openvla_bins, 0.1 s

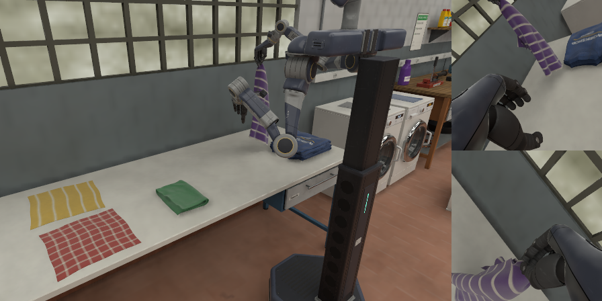R 205 -514 1818, 0 92 40, -86 -21 47, 0, tips 15 48 121, 17 59 126, 3 55 124, -13 51 122, -28 54 109. L 85 -160 1451, 3 78 62, -11 62 -78, 52, tips 15 -13 125, 21 -80 125, 4 -81 125, -12 -81 122, -27 -83 109. Base. Camera 1611, 0 -92 -40

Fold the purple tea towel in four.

127 128 128 128 128 128 0 128 128 128 128 128 128 128 128 128 128 128 128 128 128 128 128 128 128 128 128 128 139 128 128 128 128 128 128 128 128 128 128 128 128 128 128 128 113 143 128
